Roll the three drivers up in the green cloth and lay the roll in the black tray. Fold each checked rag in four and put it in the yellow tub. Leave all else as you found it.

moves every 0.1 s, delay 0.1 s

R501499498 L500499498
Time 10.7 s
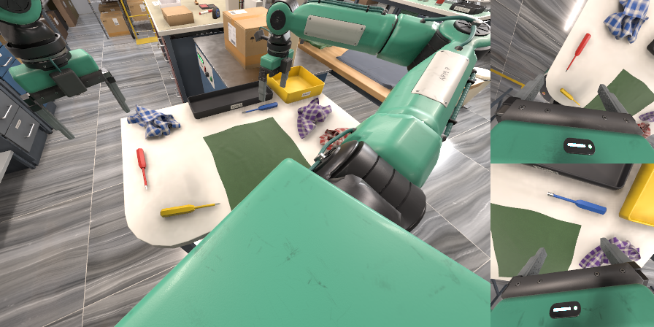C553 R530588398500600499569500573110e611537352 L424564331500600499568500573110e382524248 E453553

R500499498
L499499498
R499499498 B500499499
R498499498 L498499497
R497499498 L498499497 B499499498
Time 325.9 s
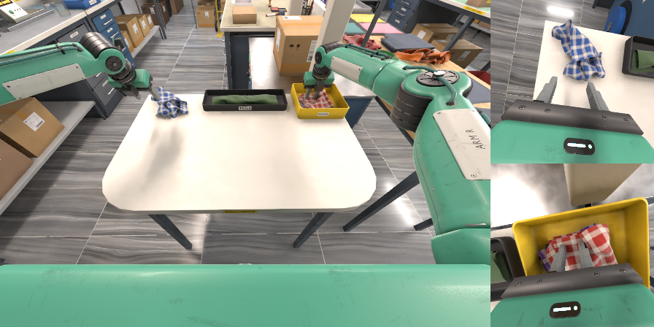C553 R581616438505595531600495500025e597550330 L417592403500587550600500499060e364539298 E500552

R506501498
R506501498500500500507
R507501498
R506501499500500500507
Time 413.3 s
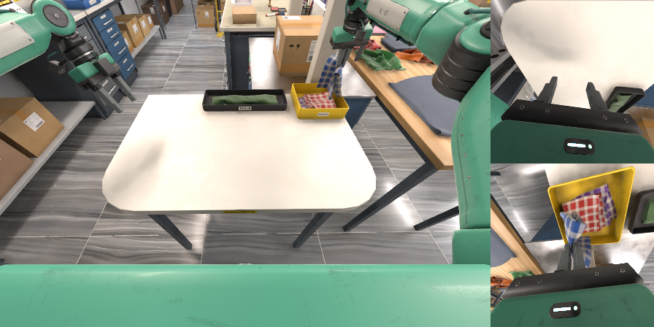C553 R596577429514597519401514502006e601529326 L415579372537592486517508598059e360539292 E500552

hold
hold
hold
hold
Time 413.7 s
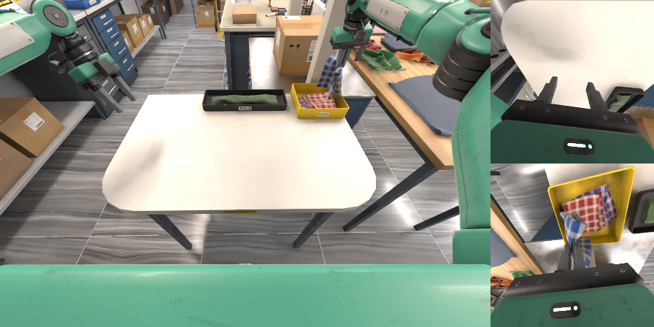C553 R596577429514597519401514502006e601529326 L415580372537592486517508598059e360539292 E500552

hold
hold
hold
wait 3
R504496497
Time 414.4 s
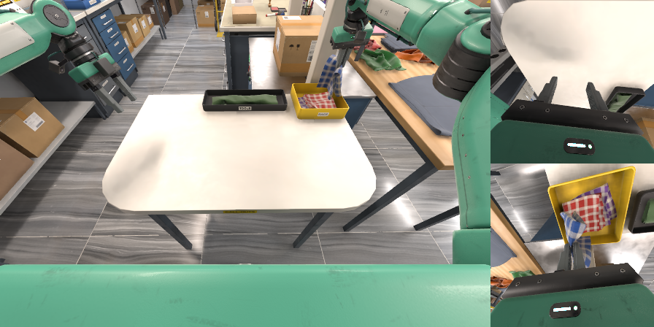C553 R596577429514597519401514502006e601529326 L415580372537592486517508598059e360539292 E500552

R508492496
R513488494
R517486493
R520486494
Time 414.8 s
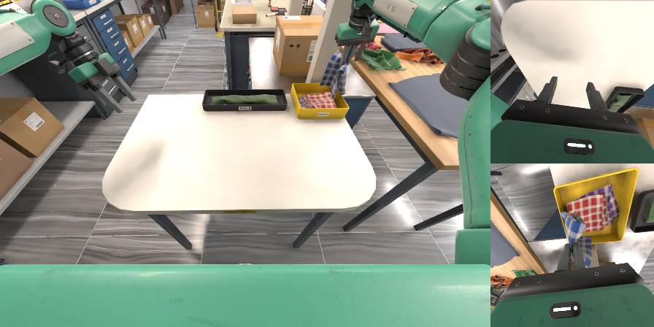C553 R600572428514597519401514501006e604527324 L415580372537592486517508598059e360539292 E500552

R521490495
R523496497
R526500498
R529503498
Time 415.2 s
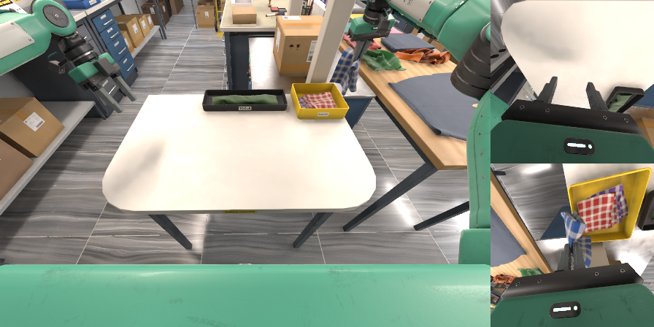C553 R610570427514597519401514501006e607527323 L415579372537592486517508598059e360539292 E500552

R530505498
R525506498
R518507498
R510510498500499499500
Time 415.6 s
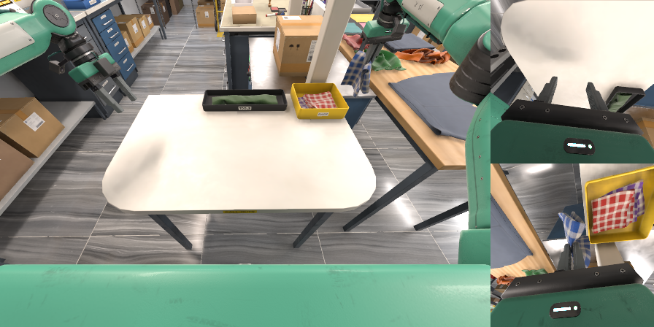C553 R621573427514597519401514502006e608530323 L415579372537592486517508598059e360539292 E500552

R505513498500500498500
R502516498500500497500
R502519498501500497500
R502519498501500496500
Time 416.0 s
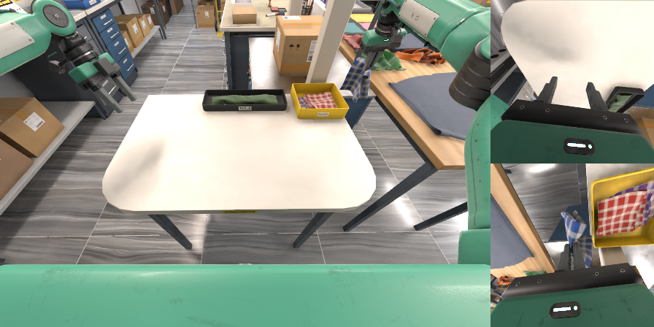C553 R622580427517597519402517501006e611532322 L415580372537592486517508598059e360539292 E500552

R501517498500500496500
R498514498500500497500
R494511498500500497500
R490508498500500496500
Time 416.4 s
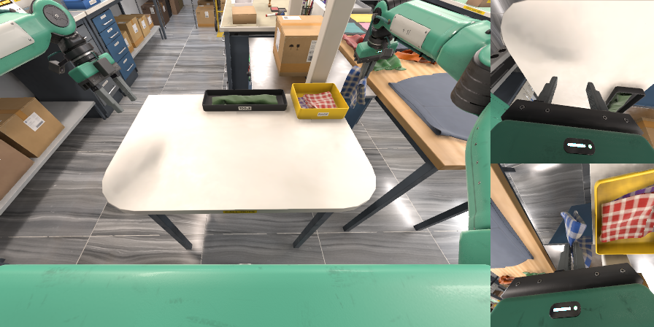C553 R621587427523596519403523501006e612534322 L415579372537592486517508598059e360539292 E500552

R486507498500500496500e491499504
R483507498500500496500
R480506499500500497500
R479507499500500497500
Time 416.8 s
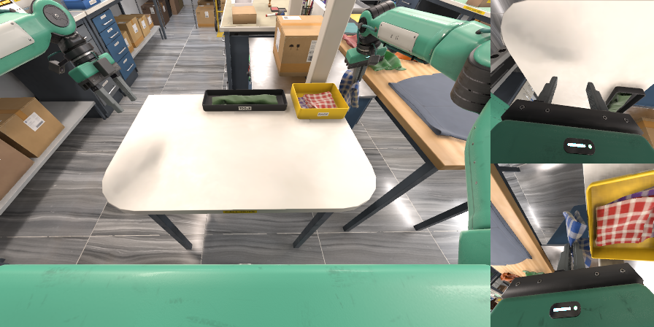C553 R614590427528594519404528501006e610533323 L415579372537592486517508598059e360539293 E500552

R481507498500500497500
R482507498500500497500
R482507498500500497500
R482507498500500497500
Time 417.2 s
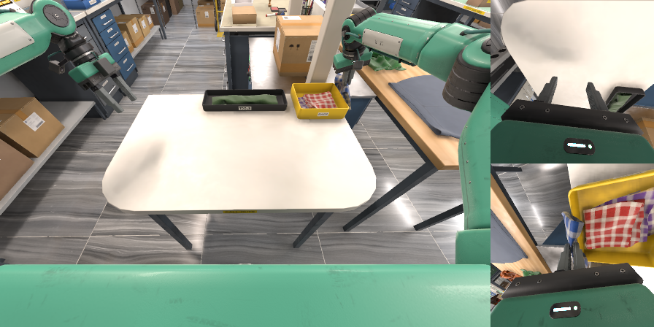C553 R606594427532593519406533501006e607533324 L415579372537592486517508598059e360539292 E500552

R482506499500500498500
R481506499500500498500
R481506498500500498500
R481506498500500498500
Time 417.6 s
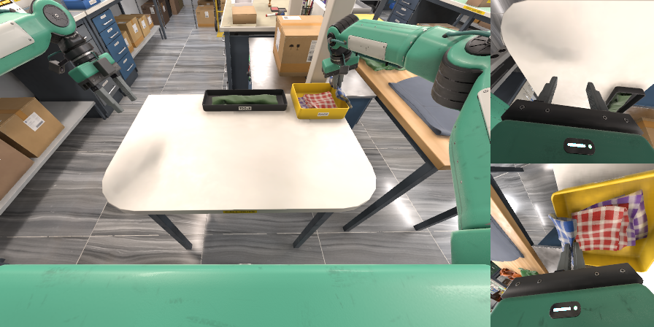C553 R598597427536592519407536501006e603533326 L415579372537592486517508598059e360539292 E500552

R481506499500500498500
R482506499500500498500
R482506499
R482507498500500499500
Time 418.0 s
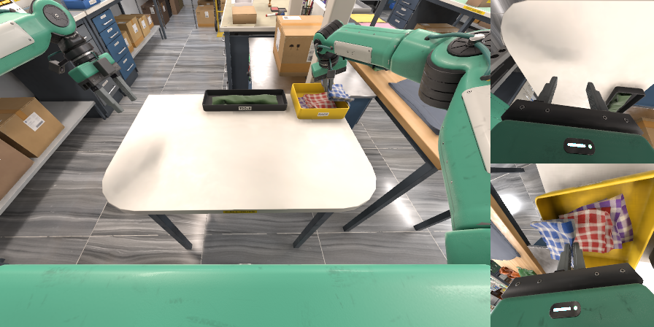C553 R590600427538591519408538501006e598534328 L415579372537592486517508598059e360539292 E500552

R483507498500500498500
R484507498
R485506499500500499500
R486506499500500499500
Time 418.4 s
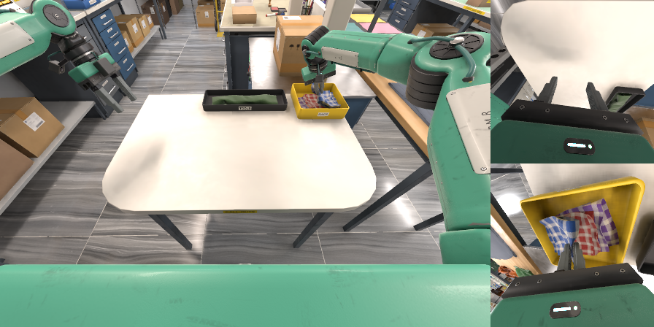C553 R583603427540590518409540501006e593536330 L415579372537592486517508598059e360539292 E500552

R487506499500500498500
R488506498
R488507498501500499500
R490506499501500499500
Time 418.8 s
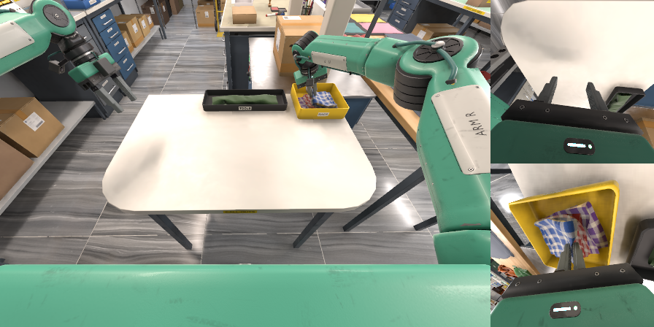C553 R577606427542589519409542501006e589538331 L415580372537592486517508598059e360539292 E500552

R492505499500499499500
R494503498500500499500
R496502498500500499500
R498500499
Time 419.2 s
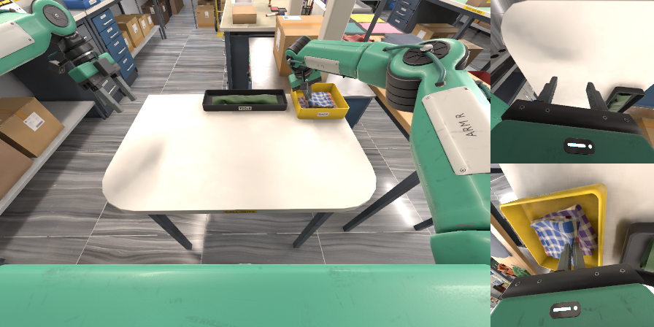C553 R573608427543588519410544501006e586539332 L415580372537592486517508598059e360539292 E500552

hold
hold
hold
R501501498
R500503498
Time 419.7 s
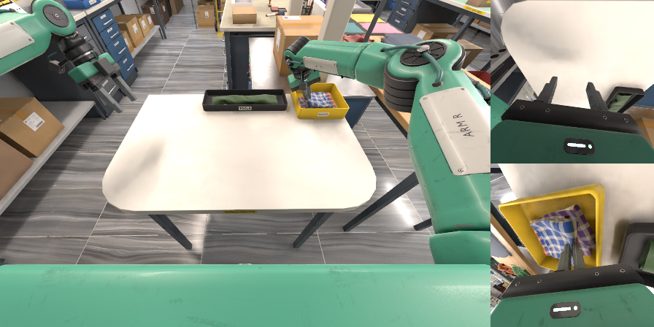C553 R573608427543588519410544501006e586539332 L415579372537592486517508598059e360539292 E500552

R499504499
R498505499
R498505498
R499503498500500500503
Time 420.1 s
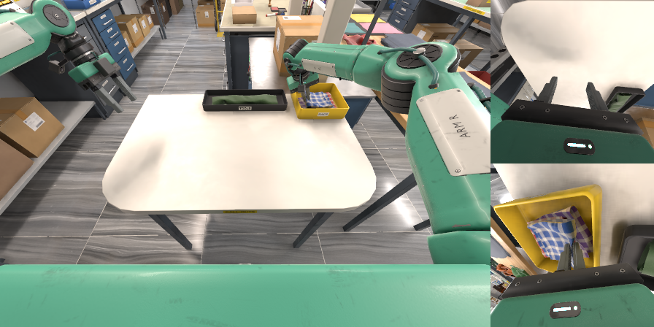C553 R572611427544588519410544501006e585540333 L415580372537592486517508598059e360539292 E500552

R500501499
R500500499500500500507
hold
R501499498500500500508
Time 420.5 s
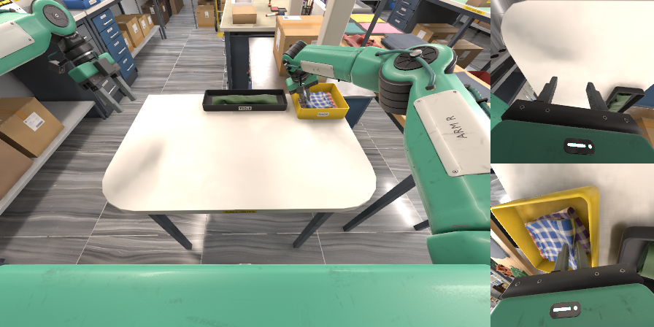C553 R572611427544588519410544501015e585541333 L415580372537592486517508598059e360539292 E500552

R501499498
R500498499
R498496499
R497495498
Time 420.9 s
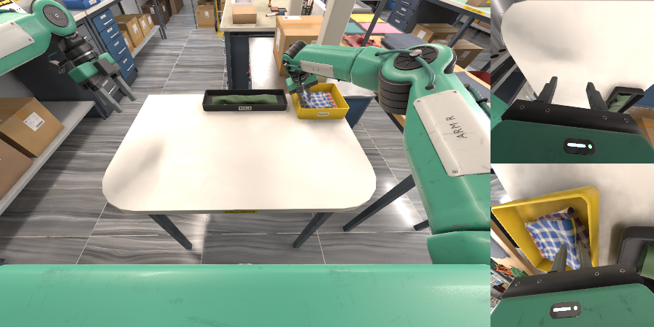C553 R571611427544588518410544501023e584541333 L415579372537592486517508598059e360539292 E500552

R495491496
R493488496
R493486496
R493485495
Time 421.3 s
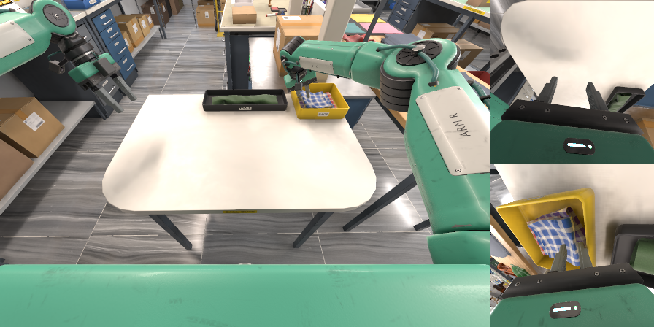C553 R568607426544588519410544501023e584538332 L415579372537592486517508598059e360539292 E500552

R495484495
R497484495500500501512
R501485496501500502500
R505484496501500503520e505491498
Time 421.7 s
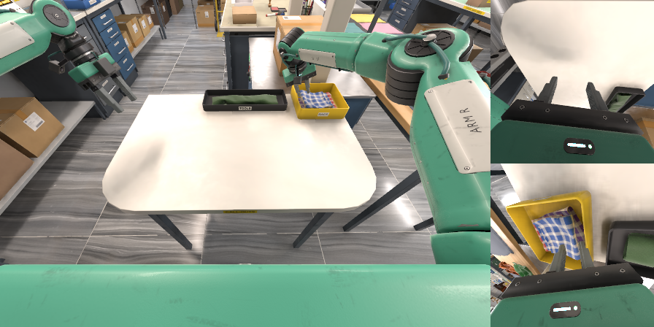C553 R567600424542589519410543501044e585534331 L415580372538592486517508598059e360539292 E500552

R509484496501500505500e511491496
R513482496501500507511e518491493
R516482495501499509500
R518481495501499510511
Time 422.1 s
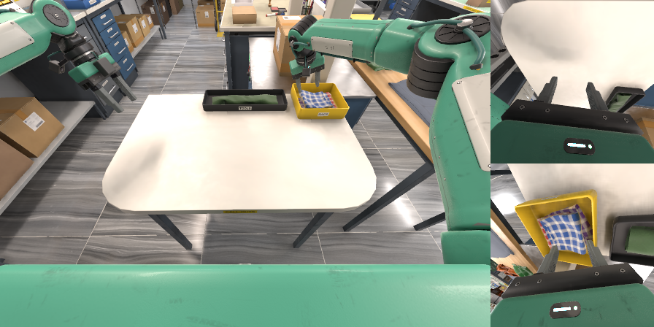C553 R571593423534592521406535501057e594528328 L415579372538592486517508598059e360539292 E500552

R518482496502500510500
R518484496502500510511
R517485496502500510500
R515488497501499508511
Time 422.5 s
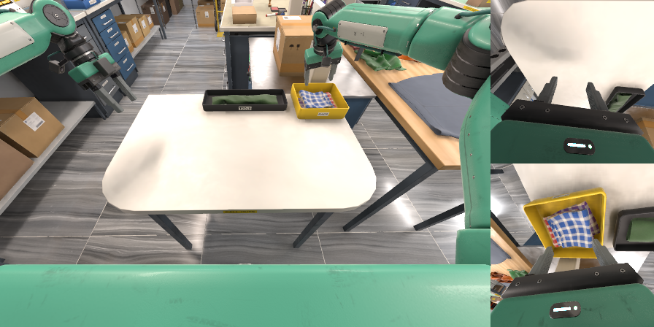C553 R579586422519595524402519502089e605526323 L415579372537592486517508598059e360539293 E500552

R510491498501499506500
R507494498501500504500
hold
hold
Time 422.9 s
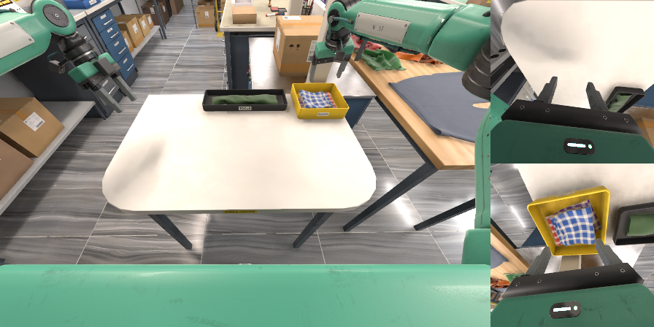C553 R582584422514596525401514501090e610526321 L415579372537592486517508598059e360539293 E500552

hold
R501498495499500500503 L501499499500500500507
R502496491499500501505 L501499499500500500513
R503493485499500502500
R504491479499500502500 L501498498501500500507
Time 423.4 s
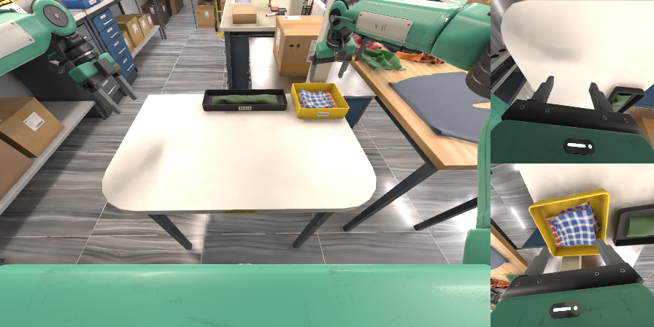C553 R582583419513596524401513501095e613525319 L415580372538592486517508598072e360539292 E500552

R505489473498500502500
R505487469498500503505 L500499499500500500506
R505486466498500504500
R506486465497500503500 L501499499500500500506
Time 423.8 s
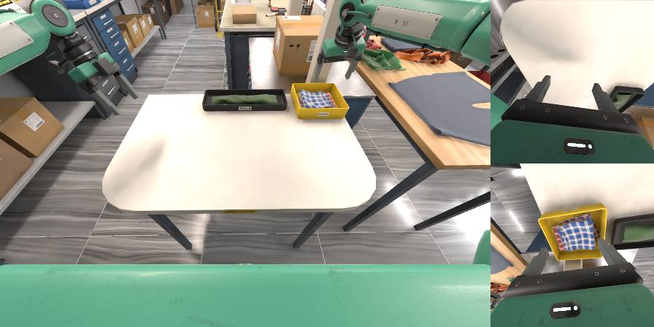C553 R584578408509597522400510501100e623522311 L415579372538592487517507598085e360539292 E500552

R506486464497500503500e520492481
R506485464497500504505 L500499499500500500506
R506486465497501504500 L500499499
R505487468497501503500 L501499499500500501507
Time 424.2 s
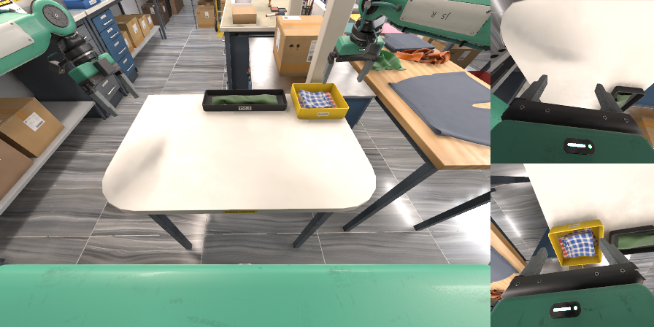C553 R586573393504598518400504501105e633519302 L415579372538592486517507598097e360539293 E500552

R504489472497500502500
R503491476498500502505 L500499499500500500506
R503493482498500502500
R502495488
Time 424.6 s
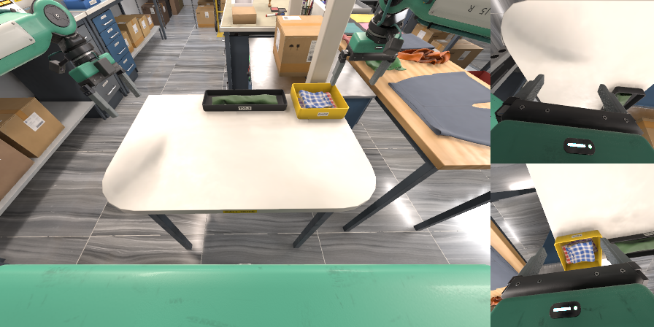C553 R587569382501599515400501501110e639519295 L415579372537592486517508598110e360539293 E500552

R501497495
hold
R500499499
hold
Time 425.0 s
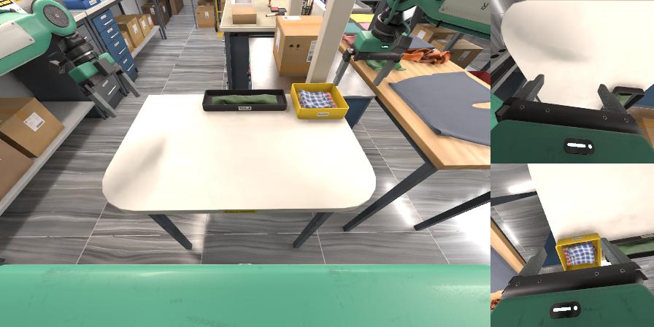C553 R588568381501599514400500501110e639519295 L415579372537592486517508598110e360539293 E500552

hold
hold
hold
hold
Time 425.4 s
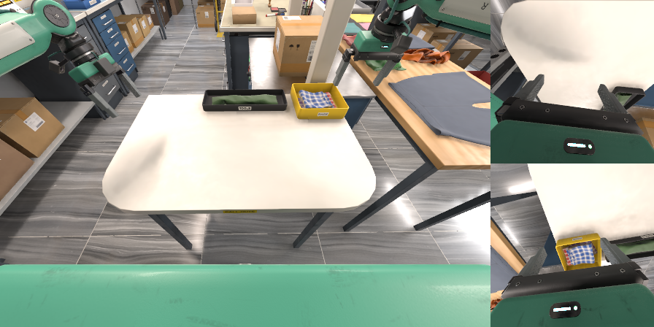C553 R587568381501599514400500501110e639519295 L415579372537592486517508598110e360539293 E500552

hold
hold
hold
hold
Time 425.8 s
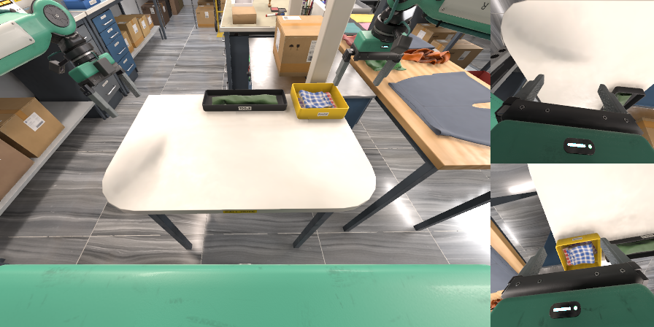C553 R588568381501599514400500501110e639519295 L415579372537592486517508598110e360539293 E500552

done
